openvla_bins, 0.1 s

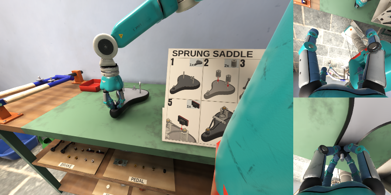R -128 30 405, -1 88 47, 88 23 -41, 16, tips 0 -14 122, 15 0 123, 0 15 123, -15 0 123. L -251 -285 6, 0 88 48, 66 -36 66, 126, tips 0 73 123, 73 0 123, 0 -73 123, -73 0 123. Base. Head -49 29. Camera 277, 0 -88 -48

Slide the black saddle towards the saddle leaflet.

129 129 126 128 128 128 2 128 128 128 128 128 128 128 128 128 128 128 128 128 128 128 128 128 128 255 128 128 128 128 128 128 128 128 128 128 128 128 128 128 128 128 128
